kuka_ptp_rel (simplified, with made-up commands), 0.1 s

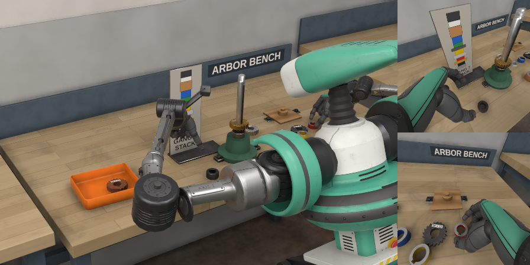R joints 85 95 -71 122 -113 40 -107, 566 -341 28, 21 44 -87, 90 -43 0, 28, tips 15 17 124, 15 76 125, 6 44 74, -10 40 66, -21 39 60. L joints 119 88 -84 129 101 -54 40, 498 192 134, -8 -49 -87, -98 19 -1, 68, tips 15 -5 124, 24 -88 125, 6 -89 125, -10 -40 66, -22 -39 60. Torso joints 77. Base. Camera -769 1017 957, 74 -49 -47, -54 -84 2

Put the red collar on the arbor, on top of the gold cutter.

R: PTP_REL {A1 -0.34, A2 -0.10, A3 -0.25, A4 -0.10, A5 -0.59, A6 -0.46, A7 0.35}
R: GRIP(22.0)
R: SET_thumb({thumb_x 0.0, thumb_y 1.2, thumb_z 0.0})
R: SET_index({index_x 0.0, index_y -2.0, index_z 0.0})
L: GRIP(68.3)
